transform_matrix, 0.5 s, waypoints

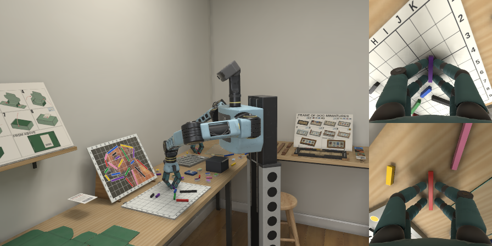R 103 -721 16, 0 0 -100, -98 -21 0, 15, tips 19 -15 131, 19 16 131, -19 16 131, -19 -15 131. L 412 -32 23, 0 0 -100, -96 -28 0, 8, tips 19 12 131, 19 -11 131, -19 -12 131, -19 12 131. Base. Camera 600 1410 585, -18 -97 -15, -98 19 -4
right matrix: 0.214 -0.977 -0.001 0.103 -0.977 -0.214 0.002 -0.721 -0.002 0.000 -1.000 0.016; gripper: 0.015; thumb: 0.019 -0.015 0.131; index: 0.019 0.016 0.131; middle: -0.019 0.016 0.131; ring: -0.019 -0.015 0.131
left matrix: 0.275 -0.961 0.001 0.412 -0.961 -0.275 0.001 -0.032 -0.001 -0.002 -1.000 0.023; gripper: 0.008; thumb: 0.019 0.012 0.131; index: 0.019 -0.011 0.131; middle: -0.019 -0.012 0.131; ring: -0.019 0.012 0.131
base: 0.000 0.000 0.000

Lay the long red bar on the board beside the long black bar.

right matrix: 0.210 -0.978 -0.001 0.103 -0.978 -0.210 0.008 -0.721 -0.008 -0.001 -1.000 0.022; gripper: 0.000; thumb: 0.019 -0.009 0.130; index: 0.019 0.008 0.130; middle: -0.019 0.008 0.130; ring: -0.019 -0.007 0.130
left matrix: 0.278 -0.961 -0.001 0.410 -0.961 -0.278 0.006 0.010 -0.006 0.000 -1.000 0.073; gripper: 0.026; thumb: 0.019 0.021 0.131; index: 0.019 -0.021 0.131; middle: -0.019 -0.021 0.131; ring: -0.019 0.020 0.131
